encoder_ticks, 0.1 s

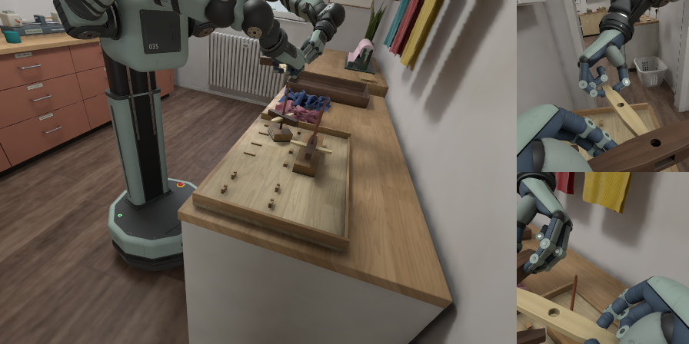R joints 120 8 40 61 -15 -44 -8, 591 70 1084, -37 48 -80, 75 66 5, 6, tips 15 24 91, 15 50 92, 5 37 54, -8 36 47. L joints 130 35 21 68 -36 -66 -10, 543 187 1096, -45 -44 -78, -70 72 0, 17, tips 11 -24 104, 19 -54 106, 5 -53 105, -8 -36 47. Torso joints 710. Base. Camera 968 -562 1255, -46 69 -57, 77 62 12
3412,2134,2503,2742,1875,1552,1961,6,15,24,91,15,50,92,5,37,54,-8,36,47,3524,2441,2285,2826,1638,1295,1930,17,11,-24,104,19,-54,106,5,-53,105,-8,-36,47,710,0,0,2048

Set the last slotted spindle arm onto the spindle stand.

3416,2133,2504,2751,1876,1559,1963,0,15,28,89,16,44,89,5,37,53,-8,36,47,3524,2441,2285,2826,1638,1295,1930,2,15,-53,92,17,-37,100,4,-40,99,-8,-35,47,710,0,0,2048
